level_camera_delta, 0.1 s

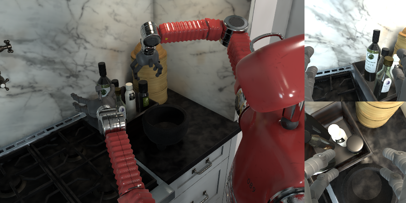R -52 601 1174, -14 91 40, 95 0 32, 75, tips 18 -39 147, 18 52 147, -18 51 147, -18 -37 147. L -237 564 935, -40 9 91, 92 0 40, 126, tips 18 74 147, 18 -74 147, -18 -74 147, -18 74 147. Camera 907, -2 54 84, 100 4 0

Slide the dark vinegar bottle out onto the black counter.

R500500500500500500489t500500500i500488500m500488500r500499500 L500500500
